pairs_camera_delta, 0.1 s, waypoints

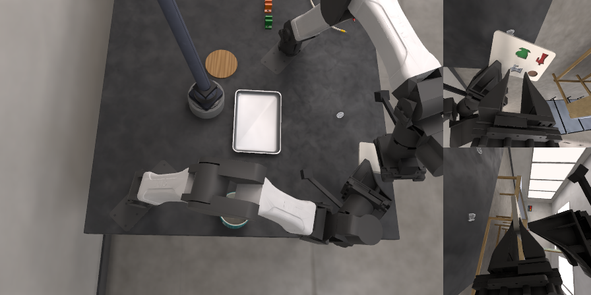R 334 40 836, 66 -66 35, -8 -53 -84, 8. L 373 23 805, 15 57 81, 99 -4 -16, 28. Camera 927, 0 -30 -95

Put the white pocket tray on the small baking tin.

R: position x=+0 y=+0 z=-1 rotation rx=-0.1 ry=+0.3 rz=+0.0 grip=-5 | L: position x=+1 y=-6 z=+4 rotation rx=-4.4 ry=-3.5 rz=-9.9 grip=+1
